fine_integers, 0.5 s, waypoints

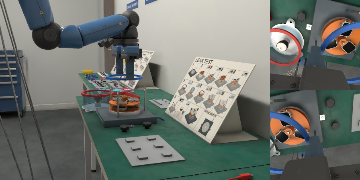R 490 -156 194, 0 -3 -100, -4 -100 3, 0. L 497 18 194, 0 1 -100, -3 -100 -1, 0. Base. Camera 145 -1206 342, 32 93 -18, 94 -33 1
48953,-15647,19410,31151,-698,-53,0,49699,1760,19388,-31284,500,50,0,0,0,0

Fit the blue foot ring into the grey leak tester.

48911,-15188,19521,31373,-608,-1,0,49568,1047,19579,-31486,597,3,0,-41,-46,-3
